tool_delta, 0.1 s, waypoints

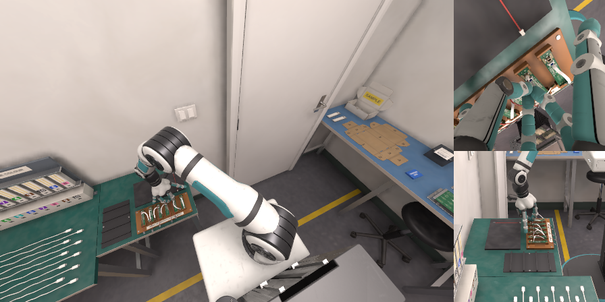R -319 874 364, 26 95 -17, 39 -27 -88, 0, tips 0 -6 143, 96 -31 143, 6 5 144, -6 5 144, -97 -32 142. Base. Camera 1731, 0 77 63, 100 0 0

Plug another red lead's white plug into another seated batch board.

R500498499491502497500t500502499i505498497m496498498r504499498l498499498 B500500500
